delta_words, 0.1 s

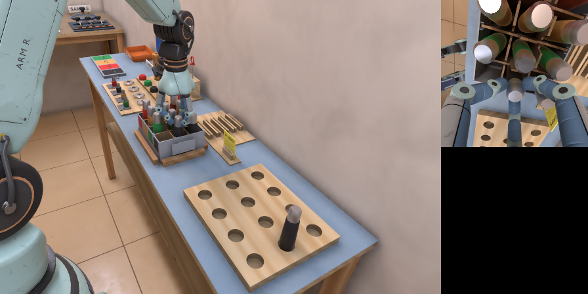R -99 423 741, 0 100 1, 96 -1 27, 24, tips 0 -19 146, 18 10 146, -17 10 146. Base. Camera 518, 3 57 82, 100 -5 0

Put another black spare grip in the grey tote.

R right 0 open 6t500496500i501501500m497502500 B500500500
